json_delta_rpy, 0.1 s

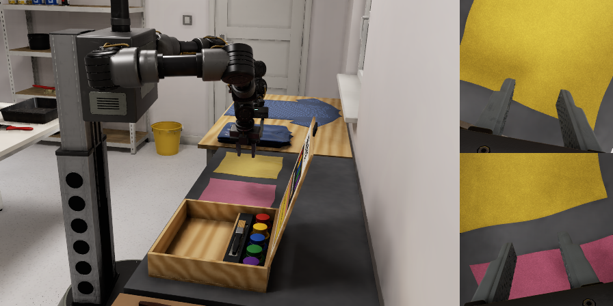R 486 87 113, 7 35 -93, 98 -20 0, 45. L 522 348 109, 0 -34 -94, -100 -1 0, 45. Base. Camera 476 -1529 693, -3 94 -34, 100 4 2

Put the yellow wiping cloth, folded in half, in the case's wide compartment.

{"right": {"position": {"x": -1.4, "y": 6.7, "z": -4.4}, "rotation": {"roll": -0.2, "pitch": 0.0, "yaw": 0.2}}, "left": {"position": {"x": 0.2, "y": 8.3, "z": -4.6}, "rotation": {"roll": -0.1, "pitch": 0.0, "yaw": -2.6}}}
